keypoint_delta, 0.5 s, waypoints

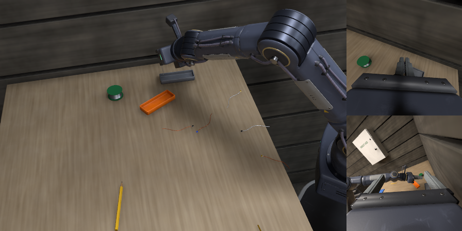R 212 552 1192, -92 7 -37, -31 41 86, 110. L -64 790 1125, -38 59 71, 88 1 47, 4. Camera 903, -4 68 73, 100 5 0

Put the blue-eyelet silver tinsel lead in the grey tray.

R500500500 L538540513496500498504500503
